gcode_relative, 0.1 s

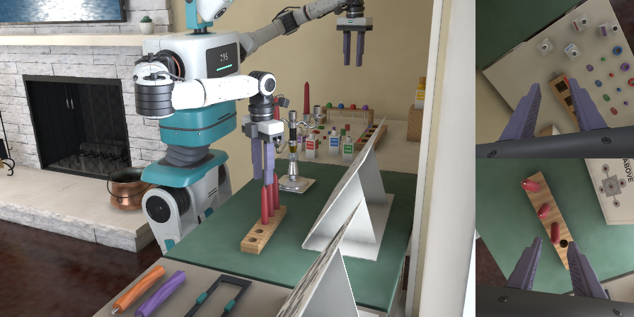R 371 -217 949, 0 0 -100, 87 -50 0, 39. L 441 480 1158, 0 0 -100, -92 39 0, 44. Base. Camera 857 -1291 1426, -44 83 -34, 89 45 -5

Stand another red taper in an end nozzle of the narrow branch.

T1 G91 G1 X0.5 Y0.0 Z-6.0
